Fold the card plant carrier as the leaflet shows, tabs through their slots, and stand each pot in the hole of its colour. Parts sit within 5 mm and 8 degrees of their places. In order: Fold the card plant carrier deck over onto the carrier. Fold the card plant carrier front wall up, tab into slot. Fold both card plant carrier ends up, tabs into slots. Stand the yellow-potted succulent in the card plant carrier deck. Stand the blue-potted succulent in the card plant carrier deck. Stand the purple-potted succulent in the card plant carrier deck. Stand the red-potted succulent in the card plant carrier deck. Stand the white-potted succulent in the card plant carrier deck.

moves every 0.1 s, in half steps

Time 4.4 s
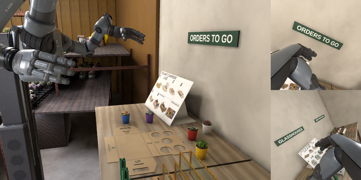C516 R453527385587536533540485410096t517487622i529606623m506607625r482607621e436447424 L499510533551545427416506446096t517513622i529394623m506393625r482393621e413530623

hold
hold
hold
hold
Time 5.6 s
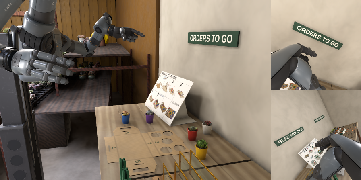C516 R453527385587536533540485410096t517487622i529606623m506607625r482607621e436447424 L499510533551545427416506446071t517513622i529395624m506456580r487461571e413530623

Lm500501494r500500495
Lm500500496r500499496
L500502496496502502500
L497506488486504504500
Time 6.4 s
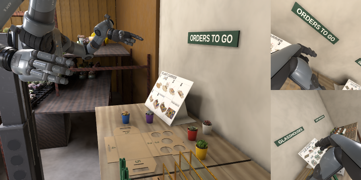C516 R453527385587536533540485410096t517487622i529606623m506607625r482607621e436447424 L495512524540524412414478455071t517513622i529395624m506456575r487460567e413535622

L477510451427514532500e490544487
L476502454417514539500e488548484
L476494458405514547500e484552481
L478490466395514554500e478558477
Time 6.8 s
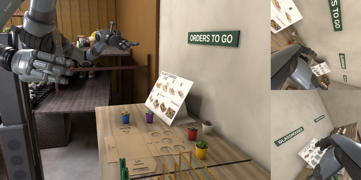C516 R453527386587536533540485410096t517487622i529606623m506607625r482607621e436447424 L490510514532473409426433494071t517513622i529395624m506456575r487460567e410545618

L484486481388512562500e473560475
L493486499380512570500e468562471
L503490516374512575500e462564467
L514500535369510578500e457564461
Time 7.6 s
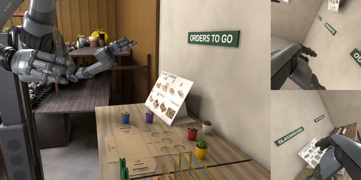C516 R453527386587536533540485410096t517487622i529606623m506607625r482607621e436447424 L498516534592464516491520598071t517513622i529395624m506456575r487460567e393571603

L528604573353496572500e441546441
L518624567356490566500e441540441
L506638559361484561500e441532440
L494646549367476556500e441526441
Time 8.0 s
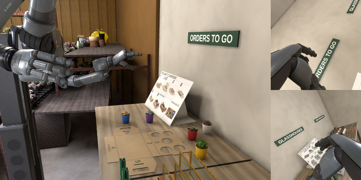C516 R453527385587536533540485410096t517487622i529606623m506607625r482607621e436447424 L502547548590538523456585531071t517513622i529395624m506456575r487460567e380580590

L479650536376468552500e446520442
L467648524387462547500e449516444
L455640512399458543500e453512447
L449628504411456540500e459508451
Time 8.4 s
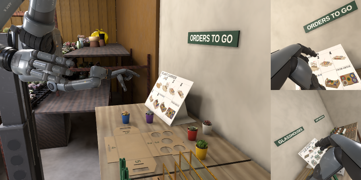C516 R453527385587536533540485410096t517487622i529606623m506607625r482607621e436447424 L493580552566575496434556450071t517513622i529395624m506456575r487460567e368583579

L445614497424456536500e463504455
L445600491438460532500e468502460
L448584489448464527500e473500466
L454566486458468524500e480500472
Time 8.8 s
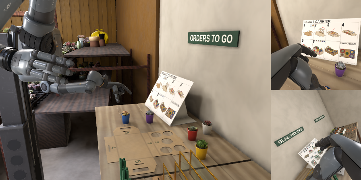C516 R453527385587536533540485410096t517487622i529606623m506607625r482607621e436447424 L481600549553582477447511416071t517513622i529395624m506456575r487460567e360584570

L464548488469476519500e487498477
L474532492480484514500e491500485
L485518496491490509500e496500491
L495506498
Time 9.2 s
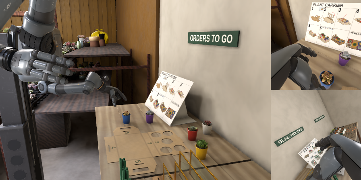C516 R453527385587536533540485410096t517487622i529606623m506607625r482607621e436447424 L476607547549583472456495410071t517513622i529395624m506456575r487460567e358583566

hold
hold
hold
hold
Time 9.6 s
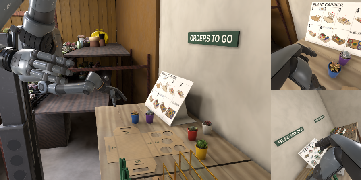C516 R453527385587536533540485410096t517487622i529606623m506607625r482607621e436447424 L476607547548583472456495410071t517513622i529395624m506456575r487460567e358583566

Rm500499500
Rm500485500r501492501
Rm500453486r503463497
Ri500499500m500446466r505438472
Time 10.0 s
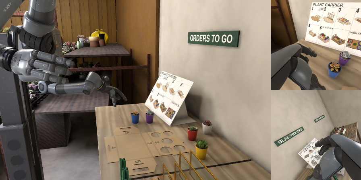C516 R453527385587536533540485410085t517487622i529606624m506572617r484580621e436447424 L476607547548583472456495410071t517513622i529395624m506456575r487460567e358583566

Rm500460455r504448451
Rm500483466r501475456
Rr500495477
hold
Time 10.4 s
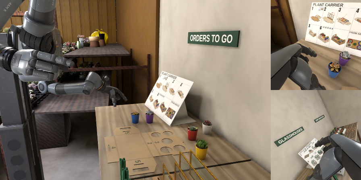C516 R453527385587536533540485410071t517487622i529605624m506544577r487540572e436447424 L476607547548583472456495410071t517513622i529395624m506456575r487460567e358583566

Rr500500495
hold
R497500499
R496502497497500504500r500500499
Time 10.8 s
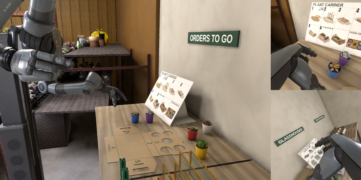C516 R452527385587536533540485410071t517487622i529605624m506544575r487540567e436447424 L476607547548583472456495410071t517513622i529395624m506456575r487460567e358583566

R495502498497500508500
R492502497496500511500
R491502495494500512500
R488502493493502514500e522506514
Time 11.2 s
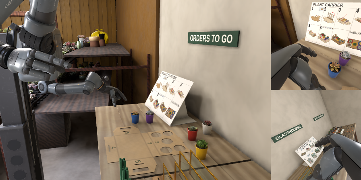C516 R451528385584543532541485410071t517487622i529605624m506544575r487540567e438447426 L476607547548583472456495410071t517513622i529395624m506456575r487460567e358583566

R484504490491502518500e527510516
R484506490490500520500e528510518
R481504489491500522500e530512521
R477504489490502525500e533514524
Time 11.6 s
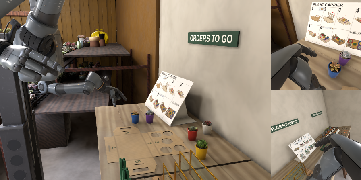C516 R446530382576559527543485411071t517487622i529605624m506544575r487540567e444449430 L476607547548583472456495410071t517513622i529395624m506456575r487460567e358583566

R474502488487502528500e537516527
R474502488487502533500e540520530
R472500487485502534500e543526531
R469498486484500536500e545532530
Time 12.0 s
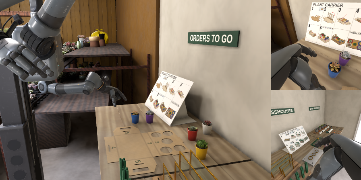C516 R439531378559578519546487412071t517487622i529605624m506544575r487540567e453454436 L476607547548583472456495410071t517513622i529395624m506456575r487460567e358583566

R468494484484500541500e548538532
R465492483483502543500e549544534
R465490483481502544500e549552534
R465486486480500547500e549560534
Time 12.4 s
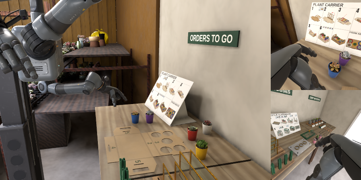C516 R430529374530595507549491413071t517487622i529605624m506544575r487540567e463463443 L476607547548583472456495410071t517513622i529395624m506456575r487460567e358583566

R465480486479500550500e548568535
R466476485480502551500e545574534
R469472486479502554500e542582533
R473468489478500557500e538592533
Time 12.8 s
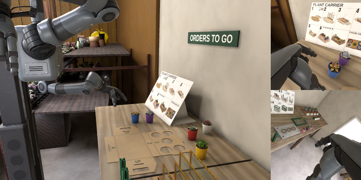C516 R421524371491599491551497414071t517487622i529605624m506544575r487540567e473479450 L476607547548583472456495410071t517513622i529395624m506456575r487460567e358583566

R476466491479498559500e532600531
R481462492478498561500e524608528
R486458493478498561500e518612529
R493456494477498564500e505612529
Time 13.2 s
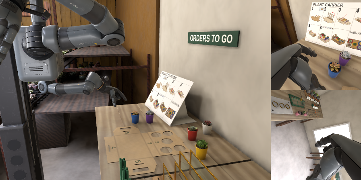C516 R416514368448582475551507414071t517487622i529605624m506544575r487540567e479502457 L476607547548583472456495410071t517513622i529395624m506456575r487460567e358583566

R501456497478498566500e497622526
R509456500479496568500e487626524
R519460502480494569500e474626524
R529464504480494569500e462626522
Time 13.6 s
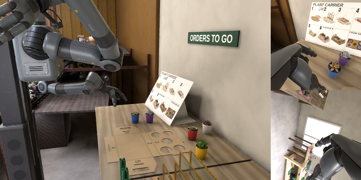C516 R417504368419547464548517414071t517487622i529605624m506544575r487540567e476529462 L476607547548583472456495410071t517513622i529395624m506456575r487460567e358583566

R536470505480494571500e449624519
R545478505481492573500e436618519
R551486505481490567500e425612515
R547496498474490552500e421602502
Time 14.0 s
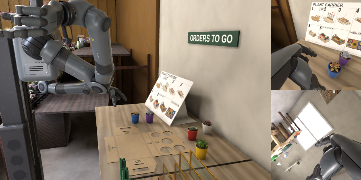C516 R426497369411494455541529414071t517487622i529605624m506544575r487540567e463554466 L476607547548583472456495410071t517513622i529395624m506456575r487460567e358583566

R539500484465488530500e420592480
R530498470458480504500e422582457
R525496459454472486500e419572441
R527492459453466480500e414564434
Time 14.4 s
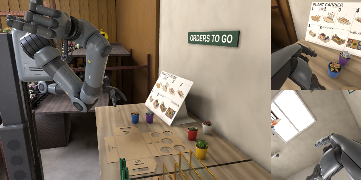C516 R435495362419471448554500416071t517487622i529605624m506544575r487540567e445573458 L476607547548583472456495410071t517513622i529395624m506456575r487460567e358583566

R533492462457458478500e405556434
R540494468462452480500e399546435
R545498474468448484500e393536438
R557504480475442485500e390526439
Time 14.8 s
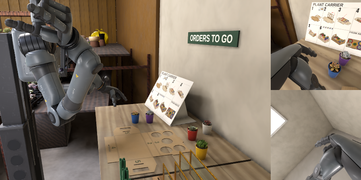C516 R445493354438464431578472444071t517487622i529605624m506544575r487540567e424583444 L476607547548583472456495410071t517513622i529395624m506456575r487460567e358583566

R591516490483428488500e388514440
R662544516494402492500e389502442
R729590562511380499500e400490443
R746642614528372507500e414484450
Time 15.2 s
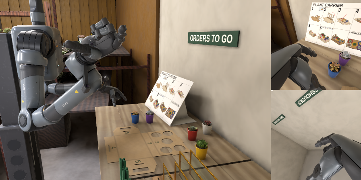C516 R486507361502466406594467513071t517487622i529605623m506544575r487540567e401584432 L475607547548583472456495410071t517513622i529395624m506456575r487460567e358583566

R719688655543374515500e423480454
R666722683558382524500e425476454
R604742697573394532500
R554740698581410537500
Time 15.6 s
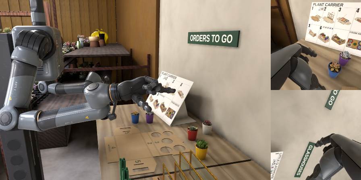C516 R521558401574514435565461566071t517487622i529605623m506544575r487540567e386580425 L476607547548583472456495410071t517513622i529395624m506456575r487460567e358583566

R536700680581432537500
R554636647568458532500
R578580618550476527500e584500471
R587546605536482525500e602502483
